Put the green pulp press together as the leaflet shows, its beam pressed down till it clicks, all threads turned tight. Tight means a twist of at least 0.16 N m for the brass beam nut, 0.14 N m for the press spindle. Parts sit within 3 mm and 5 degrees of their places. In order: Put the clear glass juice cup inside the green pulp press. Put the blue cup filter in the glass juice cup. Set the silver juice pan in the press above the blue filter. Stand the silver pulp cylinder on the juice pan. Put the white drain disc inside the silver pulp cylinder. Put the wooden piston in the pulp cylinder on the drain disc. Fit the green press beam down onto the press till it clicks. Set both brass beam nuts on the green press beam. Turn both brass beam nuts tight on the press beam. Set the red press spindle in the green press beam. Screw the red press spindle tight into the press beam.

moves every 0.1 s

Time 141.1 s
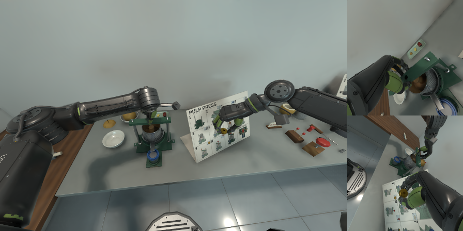C543 R554602326501600501402501518023t515526624i524563625m506564625r490543556l478542551e626557267 L471609352479598498509499400025t515474624i527434625m502434625r490457556l478458551e411564298

L499507498t507447469m504526487
L498510499499500500500
R499499500m500491496 L498512499
L498514499
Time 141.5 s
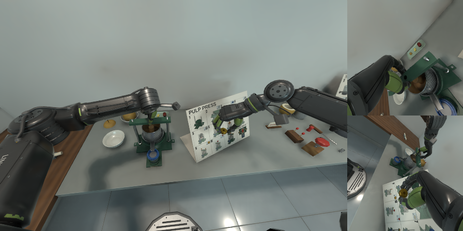C543 R554602327501600502402501518023t515526624i524563625m506564625r490543556l478542551e626557269 L471610353479598498509500400025t513473624i516434624m504434625r490457556l478458551e411565299

L498515499
hold
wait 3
L497510498
L497507498
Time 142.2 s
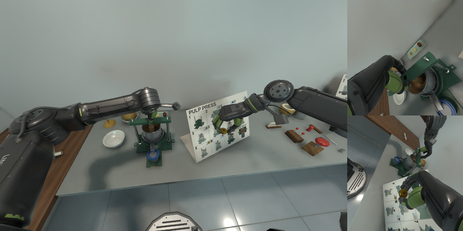C543 R554602327501600502402501518023t515526624i524563625m507564625r490543556l478542551e626557269 L471610353479598498509500400025t513474624i516434624m505434625r490457556l478458551e411565300

L498504498
L498500498e500498500
L498497498e500496500
L498495498e499494500
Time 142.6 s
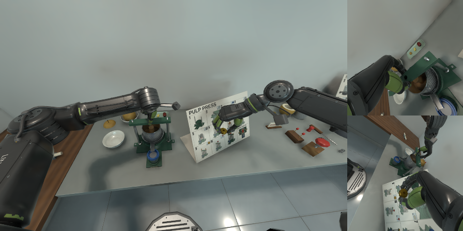C543 R554603327501600501402501518023t515526624i524563625m507564625r490543556l478542551e626557267 L471610351479598497509498400025t514474624i516434624m505434625r490457556l478458551e411565298

L499494498e499496500
hold
hold
L499498499
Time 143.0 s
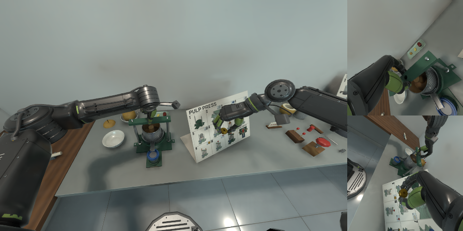C543 R554602326501600501402501518023t515526624i524563625m507564625r490543556l478542551e626557267 L471608351479598497509499400025t515474624i516434625m505434625r490457556l478458551e411563298

hold
L499500499
L499502499
hold
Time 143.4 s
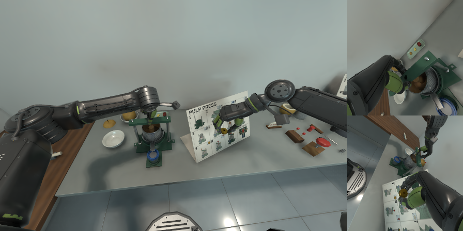C543 R554602326501600501402501518023t515526624i524563625m507564625r490543556l478542551e626557267 L471609351479598497509499400025t515474624i516434625m505434625r490457556l478458551e411563298

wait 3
L499499499
L499501499
L499504499
L499506499
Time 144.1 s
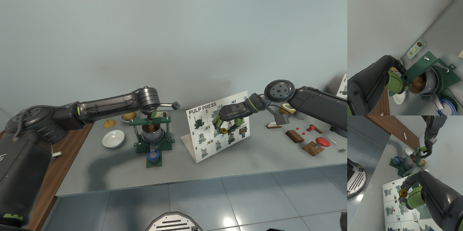C543 R554602326501600501402501518023t515526624i524563625m507564625r490543556l478542551e626557268 L471609352479598497509499400025t515474624i516434624m505434625r490457556l478458551e411564299

L499509499
L499511499
L499514498
L498516498
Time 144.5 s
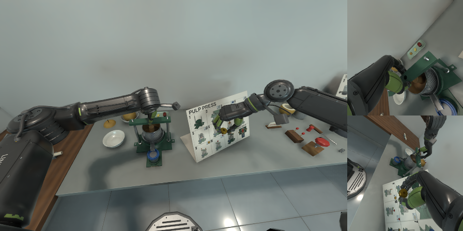C543 R554602327501600502402501518023t515526624i524563625m507564625r490543556l478542551e626557269 L471610353479598498509500400025t514474624i516434624m505434625r490457556l478458551e411564300

L498518498
L498518498
hold
Rt502514497i498494498m499492497
hold
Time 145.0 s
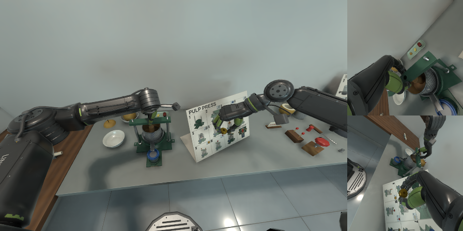C543 R554602327501600502402501518023t515526624i524563625m506564625r490543556l478542551e626557269 L471610353479598499509501400025t514474624i516434624m505434624r490457556l478458551e411565300

hold
L498513498
L498509498
Rt499514496 L498505498
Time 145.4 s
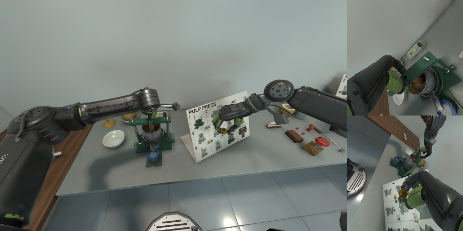C543 R554602327501600502402501518023t517525625i523563625m506563625r490543556l478542551e626557269 L471610353479598498509500400025t514474624i516434624m505434624r490457556l478458551e411565300

L498501498
L498498498
L499495498
L499494498
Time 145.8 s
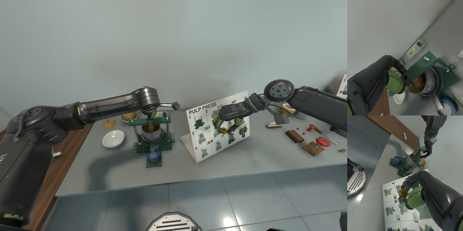C543 R554602327501600501402501518023t516525624i523563625m506563625r490543556l478542551e626557267 L471609351479598497509499400025t515474624i516434624m505434625r490457556l478458551e411564298

hold
hold
L499496498t503470489i503516495m500514494
Lt499500500i500501500m500501500
Rt499514497i500495498 Lt500502500i499498500m500498500
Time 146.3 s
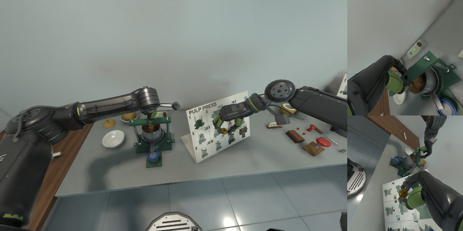C543 R554602326501600501402501518023t516525624i523563625m506563625r490543556l478542551e626557267 L470609351479598497509499400027t515475625i518433625m505433625r490457556l478458551e411564298

Lt499504500i499496500m500496500
Lt500511499i499489500m500490499r500501502l500501501
Lt500514499i501486500m501489500r500503503l500501503
Lt500509499i503491500r500501505l500501503
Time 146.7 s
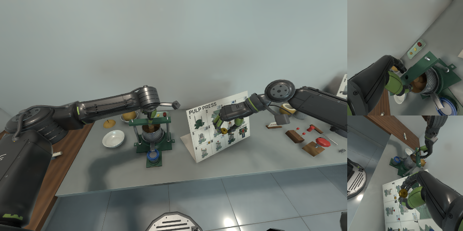C543 R554602326501600501402501518023t515525624i524562625m506563625r490543556l478542551e626557267 L471608351479598497509499400047t515485624i517423625m505423625r490458558l478459552e411564298

Lt500502500i503497500r500501503l501501506
Li504500501m501499500r500500502
Li504500501r500500502l500500503
L499495499t500499500i503500500r500500502l500500502
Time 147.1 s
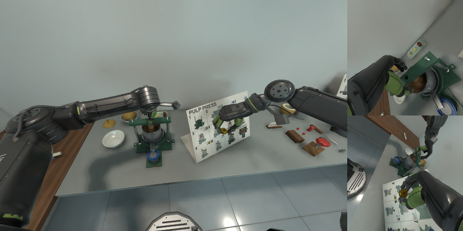C543 R554602326501600501402501518023t515525624i524562625m506563625r490543556l478542551e626557267 L471609351479598497509499400053t515488624i522419626m506420625r490459561l478460558e411564298

L499487499r500500502
L499481499r500500502
L499481498r500500502l501501501
L499485499r500500502
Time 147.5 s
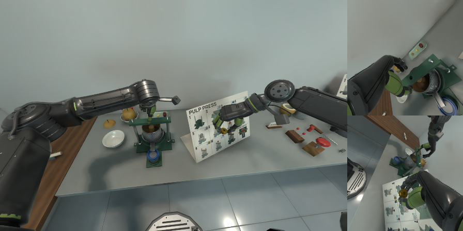C543 R554602326501600501402501518023t515525624i524562625m506563625r490543556l478542551e626557267 L470602351479598497509499400053t515487624i523420625m506420625r490459564l478461559e411561298

hold
Lr500501501
hold
hold
R503491503500501499500e500500502 L503490502500502499500t500495500i500505500m500505500e503492501
